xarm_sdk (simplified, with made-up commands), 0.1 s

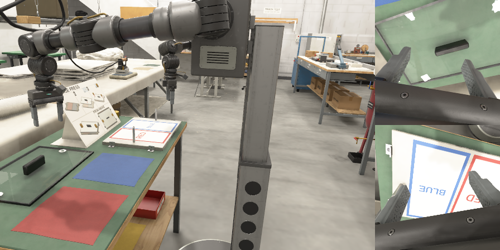R 342 -417 178, 0 0 -100, -43 90 0, 95. L 673 185 209, 2 0 -100, 49 87 1, 82. Base. Camera -24 1123 553, 16 -94 -31, -98 -18 3
right.set_servo_cartesian([341.8, -417.0, 177.9, -179.9, 0.2, -154.2])
right.set_gripper_position(732)
left.set_servo_cartesian([672.8, 184.5, 209.3, 179.7, 1.1, 150.8])
left.set_gripper_position(635)
base.move(0.0, 0.0, 0.0)

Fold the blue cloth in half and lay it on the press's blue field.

right.set_servo_cartesian([352.1, -376.3, 175.8, -180.2, 0.0, -147.7])
right.set_gripper_position(717)
left.set_servo_cartesian([648.2, 193.3, 203.7, 180.0, 0.2, 143.2])
left.set_gripper_position(619)
